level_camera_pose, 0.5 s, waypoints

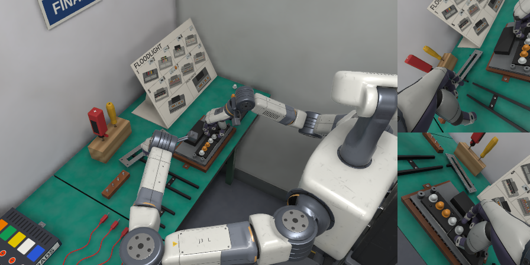R 64 1008 957, -1 100 0, -98 0 19, 17, tips 15 24 124, 15 69 125, 6 44 72, -10 41 64, -22 39 58. L -130 926 756, 0 100 0, 41 0 -91, 44, tips 15 -6 124, 15 -87 125, 6 -43 75, -10 -40 66, -21 -39 59. Base. Camera 1068, 0 72 69, 100 0 0
R516752489499600500402500519017t500500500i500500500m500500500r500500500l500500500 L468731439500600500541500409044t500500500i500500500m500500500r500500500l500500500 B500500500

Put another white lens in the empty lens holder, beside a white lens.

R517748491500600501402499518013t500504500i500498500l501500500 Ll500500499
